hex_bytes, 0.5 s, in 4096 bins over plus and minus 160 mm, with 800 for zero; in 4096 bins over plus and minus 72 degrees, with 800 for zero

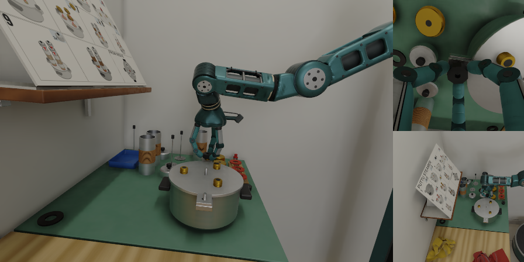R 52 213 616, 0 100 0, -42 0 -91, 30, tips 0 -24 152, 20 12 153, -19 11 152. Base. Camera 341, 2 22 97, 100 -7 0

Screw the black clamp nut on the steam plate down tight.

7FE8028067F48011C4BFB8007C87FF83081A8057CE8157F9800800800
